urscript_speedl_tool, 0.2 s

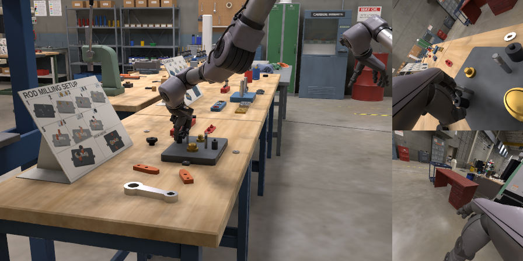R 639 199 1492, -3 94 34, 96 -7 26, 96, tips 15 -12 123, 26 105 124, 5 106 125, -16 106 122, -40 102 103. L -61 388 1413, -22 96 16, -48 3 -87, 23, tips 14 -27 124, 22 -66 125, 5 -64 126, -12 -43 56, -28 -40 51. Base. Camera 440, 0 25 97, 100 0 0

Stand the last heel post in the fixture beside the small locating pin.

speedl(in_tool([0.000, 0.000, 0.000, 0.00, 0.00, 0.00]), a=5) # right
rq_move(0) # right
set_thumb([0.000, 0.000, 0.000]) # right
set_index([0.000, 0.000, 0.000]) # right
set_middle([0.000, 0.000, 0.000]) # right
set_ring([0.000, 0.000, 0.000]) # right
set_little([0.000, 0.000, 0.000]) # right
speedl(in_tool([0.000, 0.000, 0.000, 0.00, 0.00, 0.00]), a=5) # left
rq_move(161) # left
set_thumb([0.005, 0.000, 0.001]) # left
set_index([0.001, -0.004, 0.000]) # left
set_middle([0.000, -0.019, -0.002]) # left
set_ring([0.000, 0.002, 0.010]) # left
set_little([-0.001, 0.003, 0.010]) # left
set_base([0.000, 0.000, 0.00])
